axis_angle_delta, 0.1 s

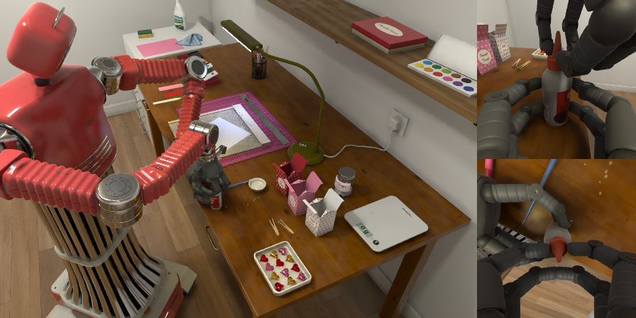R 460 127 840, 2 3 -100, 97 -25 1, 19, tips 18 -15 125, 18 20 125, -18 5 129, -18 -5 129. L 460 147 800, 79 -58 -18, -59 -80 0, 31, tips 19 24 146, 18 -24 146, -18 -23 146, -18 23 146. Camera 874 -664 1712, -28 71 -64, 94 35 -2

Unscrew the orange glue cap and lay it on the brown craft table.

right position: 0.1 -0.3 -2.5; rotation: -0.84 0.54 -0.06 2.6; gripper: 0.4; thumb: 0.0 1.9 -0.6; index: 0.0 -3.1 -1.3; middle: 0.0 -2.4 -1.9; ring: 0.0 2.4 -2.0
left position: 0.2 0.1 -0.1; rotation: -0.02 -0.06 -1.00 0.2; gripper: 1.7; thumb: 0.0 -3.0 -1.4; index: 0.0 4.3 -2.3; middle: 0.0 4.1 -2.4; ring: 0.0 -4.3 -2.4
